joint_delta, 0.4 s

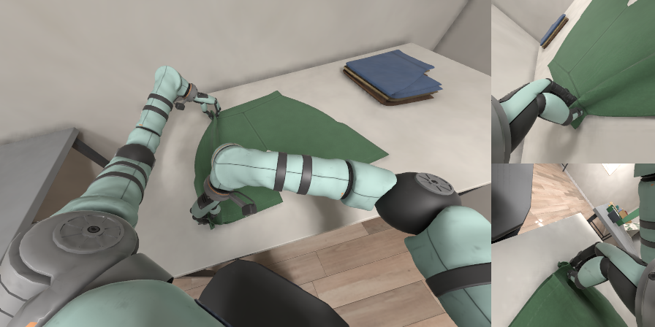R joints 94 0 -73 88 115 -74 -16, 249 227 18, 0 0 -100, -73 68 0, 0, tips 12 41 100, 18 51 105, 2 50 105. L joints 48 55 5 63 106 -101 -20, 604 462 16, 0 0 -100, -74 67 0, 1, tips 15 -35 103, 18 -49 105, 6 -48 105. Torso joints 149. Base. Head 28 42. Camera 196 42 447, 46 35 -82, 45 -88 -12

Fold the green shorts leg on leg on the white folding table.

R530535532521553468506500t506526482i499473486m502487494 L523507489501508486524499t504466478i498527485m498513493 B500500500 E500500
